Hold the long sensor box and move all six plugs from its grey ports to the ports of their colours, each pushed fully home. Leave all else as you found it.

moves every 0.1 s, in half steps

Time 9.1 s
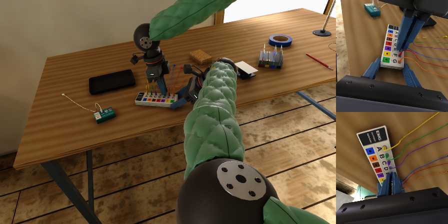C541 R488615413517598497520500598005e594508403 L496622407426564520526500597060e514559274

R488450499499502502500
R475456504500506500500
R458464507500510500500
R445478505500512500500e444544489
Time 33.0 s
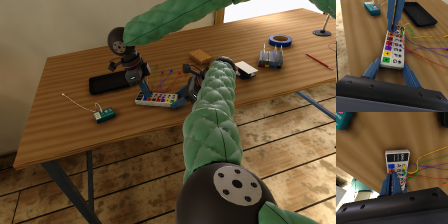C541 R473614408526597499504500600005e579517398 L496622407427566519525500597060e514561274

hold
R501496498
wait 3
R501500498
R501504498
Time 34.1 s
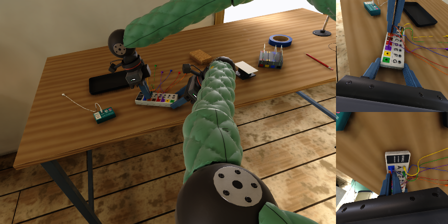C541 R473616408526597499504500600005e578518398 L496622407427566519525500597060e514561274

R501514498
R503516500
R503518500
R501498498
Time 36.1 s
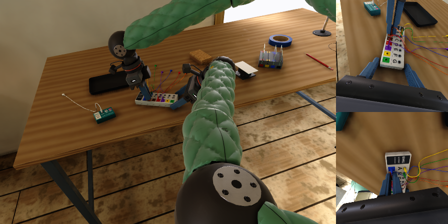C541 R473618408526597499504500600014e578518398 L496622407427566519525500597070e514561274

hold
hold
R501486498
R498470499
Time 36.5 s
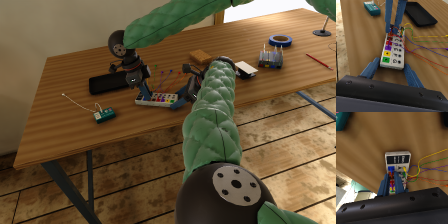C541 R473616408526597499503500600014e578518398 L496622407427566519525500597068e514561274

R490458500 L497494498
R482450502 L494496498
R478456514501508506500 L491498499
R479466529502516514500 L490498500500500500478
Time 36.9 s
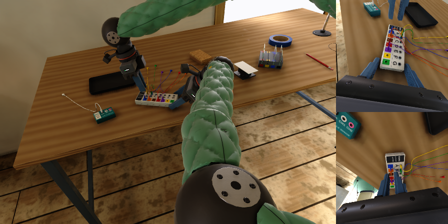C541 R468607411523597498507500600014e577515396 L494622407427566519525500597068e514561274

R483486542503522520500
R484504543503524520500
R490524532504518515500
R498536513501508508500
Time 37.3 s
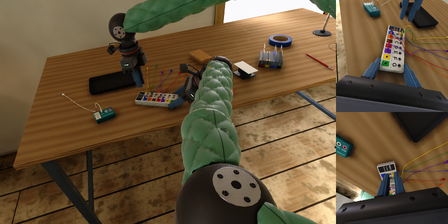C541 R465610418511599498521500598014e581517399 L494622408427566519525500597060e514561274

R512532497500500500500
R529518491499500494500
R530510492499500492500 L500500497
R519510494499500492500 L501506498501500498500
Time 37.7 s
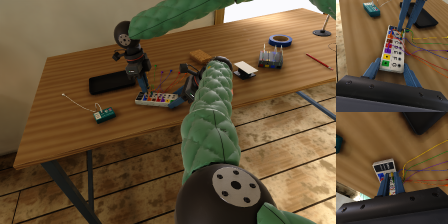C541 R470615417515599497521500598014e582519401 L494622408427566519525500597060e514562274

R505510496499500494500 L501512498501500496500
R501508498500500497500 L501518498
R501504498 L501520498499500494500
hold
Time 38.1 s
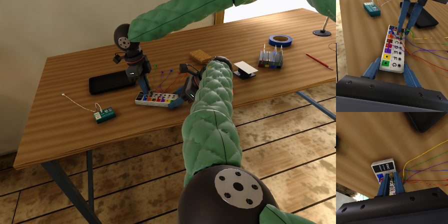C541 R470617417517599496521500598014e581520401 L494622408427566519525500597060e514562274

hold
hold
R501496498500500500487
hold
R501496498
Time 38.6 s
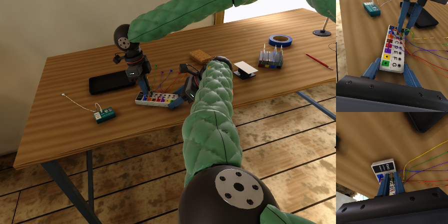C541 R470617417517599496521500598006e580521401 L494622408427566519525500597060e514562274

hold
hold
R501490498
R501478498
R506462495
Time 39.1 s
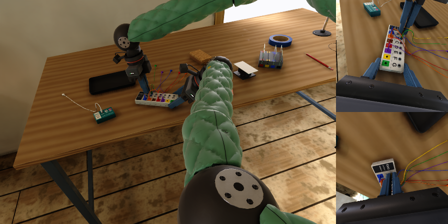C541 R470616417517598496521500598005e581520401 L494622408427566518524500597060e514562275

R513448489
R524450480
R539464474
R550480467
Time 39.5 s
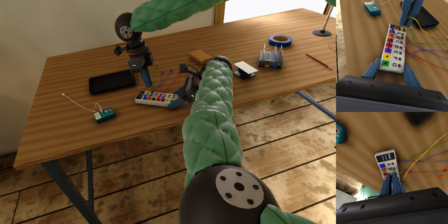C541 R475607414516599497521500598005e587514402 L494622408428567518524500597060e514563275

R557490462
R556500464
R552508466
R539516474
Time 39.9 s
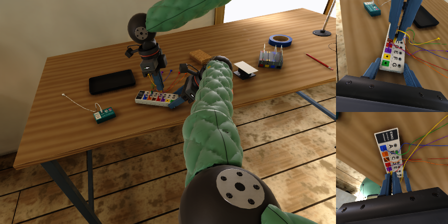C541 R487608407516599497521500598005e597510406 L494622408428567518524500597060e514563275

R528522478
R517520487
R508512496
hold
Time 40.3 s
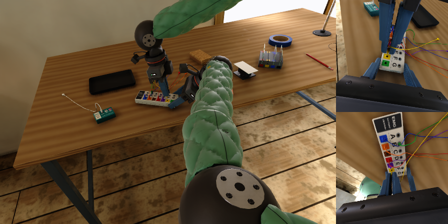C541 R490612404517599496521500598005e600510407 L494622408428567518524500597060e514563275

hold
hold
R501498498
R501502498
R501504498
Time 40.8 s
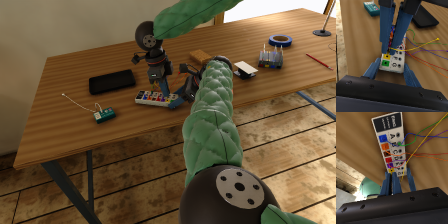C541 R491612404517599496521500598005e600511407 L494622408428567518524500597060e514563275

R501506498
R501508498
R501510498
R501508498
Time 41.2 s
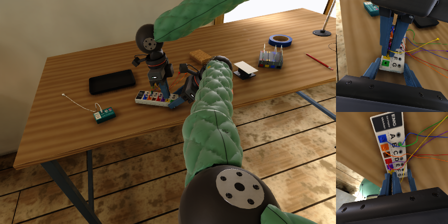C541 R491615404517599496521500598005e599512407 L494622408428567518524500597060e514563275

R501508498
R501510498
R501512498
R501514498
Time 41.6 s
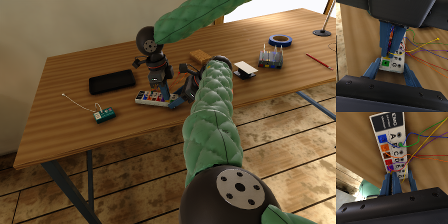C541 R491616404517599496521500598005e599512407 L494622408428567518524500597060e514563275

R501516498
R501518498
R501498498 L501498498500500500500
hold
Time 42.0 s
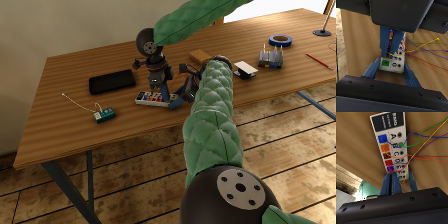C541 R490617404517598496521500598005e598513407 L494622408428567518525500597060e514563275

hold
hold
hold
hold
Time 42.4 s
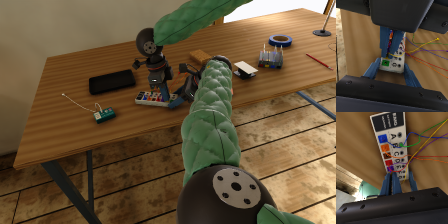C541 R490617404517599496521500598005e599512407 L494622408428567518524500597060e514563274

R502496497500500500510
R502496497500500500508
hold
R502496497
R501494498
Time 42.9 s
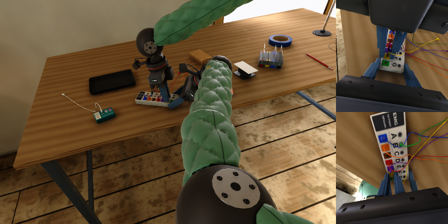C541 R490617404517598496521500598013e599512407 L494622408428567518525500597060e514562274

R500482500
R496468499
R489456502
R480454503
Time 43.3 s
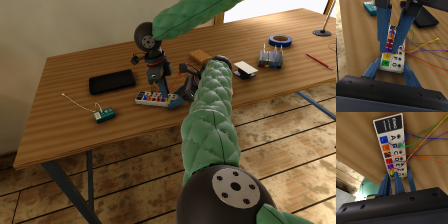C541 R489612405517599496521500598013e599510407 L494622408428567518525500597060e514562274

R467462516 L500502497
R453472528 L500508497500500497500
R444488536502500501500 L500512497
R442498540 L500518497499500494500
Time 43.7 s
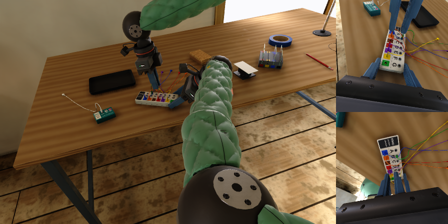C541 R480606410517599496521500598013e592511403 L494622408428567518525500597060e514563274

R442510540500500503500
R449520537
R472530522
R497536505 L501520498
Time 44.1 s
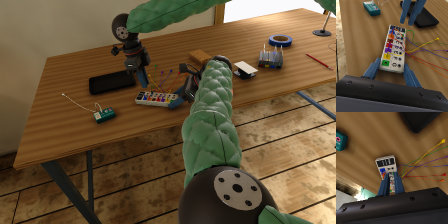C541 R470610417516599496521500598013e582518401 L494622408428567518525500597060e514563274

R521528495
R533516492
R529510494499500494500
R511510495497500488500
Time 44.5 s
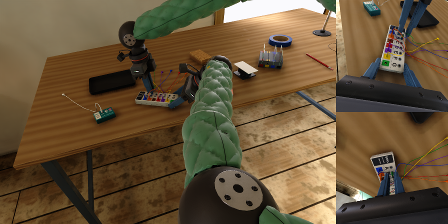C541 R475615416517598496521500598013e585518403 L494622408428567518525500597060e514563274

R501510496498500486500
R500504497499500487500 L498520496
hold
R504498498500500497500 L500520497
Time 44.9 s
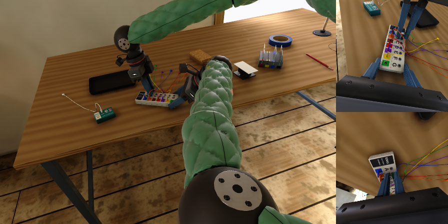C541 R475617416525597495521500598013e580521400 L494622408428567518525500597060e514563275

hold
L501520498
R500496497
hold
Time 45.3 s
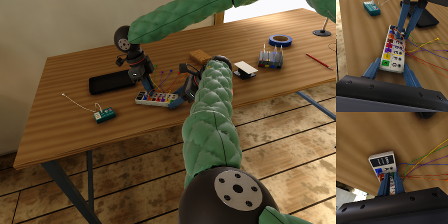C541 R475617416525597495521500598013e580521400 L494622408428567518525500597060e514563275

hold
R502498501500502500500 L500520497
R503498502500506500487
hold
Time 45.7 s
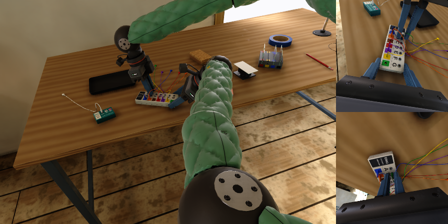C541 R475617417525597494523500597013e580521401 L494622408428567518525500597060e514563275

hold
hold
R500494497
R500484497
R502472497 L500518497499500494510
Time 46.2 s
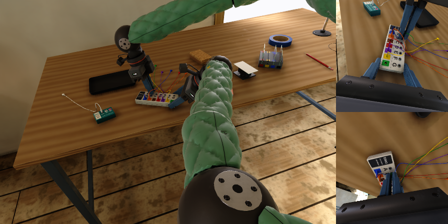C541 R475617417526596494524500597005e580521401 L494622408428567518525500597060e514563274

R507456493500504500500 L501508498501500496508
R517450487500510500500 L502498497500500497500
R531458478500520500500 L502496497
R545468468500528500500 L500496493501500498500
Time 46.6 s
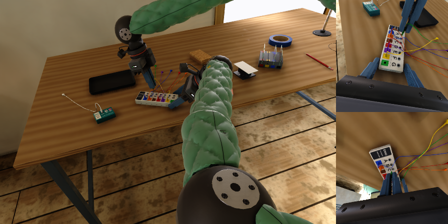C541 R478609415525597492531500595005e586515402 L494622408428567518525500597068e514563274

R555478461500532500500
R557490457500534500500 L501496496
R552504461498532499500 L505496496
R549512466498530499500 L508498496
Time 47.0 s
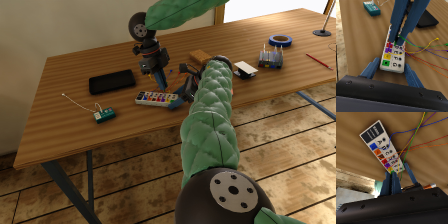C541 R490607407522597487553499585005e598510406 L494622407428567519525500597068e513563274

R536520474500522500500 L510500497e512504511
R524522480500516500500 L511500495500500500478e510506510
R511516491
R503508495
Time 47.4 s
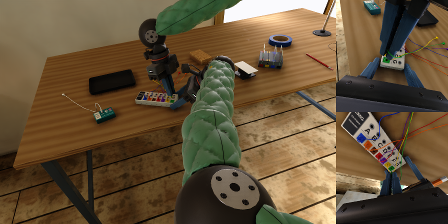C541 R495611403521597484563500578005e602509408 L496622407428567519525500597068e513562274

hold
hold
R501496498 L501502498
L501506498
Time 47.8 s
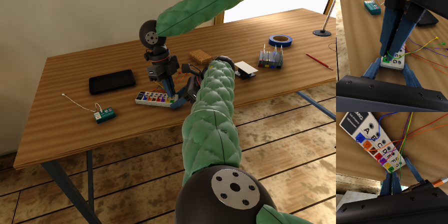C541 R495612403521597484562500578005e602509408 L496622407428567519525500597060e514562274

hold
hold
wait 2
R502498497
R503502495
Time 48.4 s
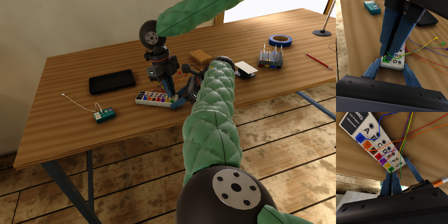C541 R495612403521597484562500578005e602510408 L496622407428567519525500597060e514562274

R505504496500502500500
R502504497
R501504498
R498504499
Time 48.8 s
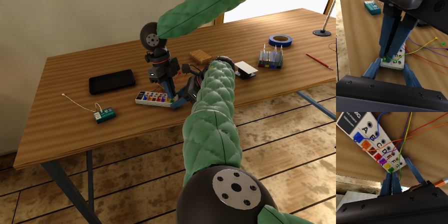C541 R495614402521597484563500578005e602510408 L496622407428567519525500597060e514562274

R500502500
hold
R501500498
R501504498
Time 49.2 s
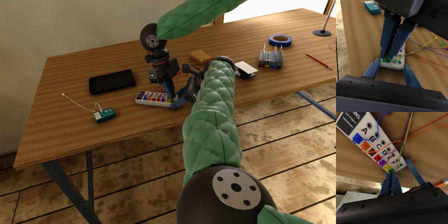C541 R495615403520597484563500578005e601511408 L496622407428567519525500597060e514562274

R501508498
R501510498
R501512498
R501514498
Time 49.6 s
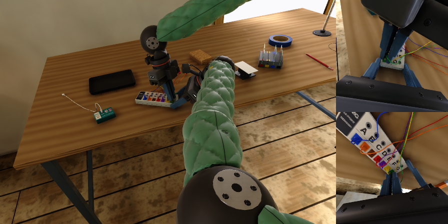C541 R495616403521596484563500578005e601511408 L496622407428567519525500597060e514562274

R501516498
R501518498
R501498498 L501498498
hold
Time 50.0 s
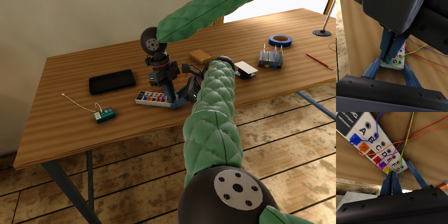C541 R495617403521596484563500578005e600512408 L496622407428567519525500597060e514562274

hold
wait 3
L502496497
hold
hold
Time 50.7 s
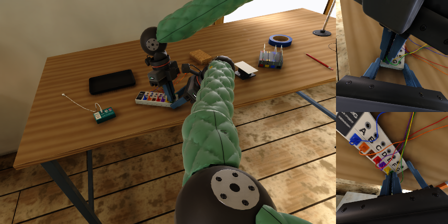C541 R495617403521596484563500578005e601512408 L496622407428567519525500597060e514562274

hold
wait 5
R501498498500500500510 L502496497500500500513
R501498498500500500508
hold
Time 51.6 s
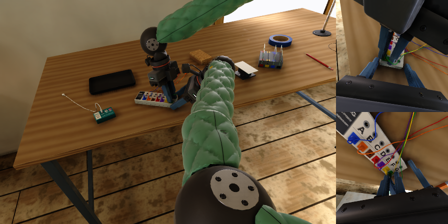C541 R495617403521596483563500578013e601512408 L496622407428567519525500597073e513562274

hold
R501490498500496503500 L502492497
R501478498502492504500 L511484495
R500458500502484504500 L523470492
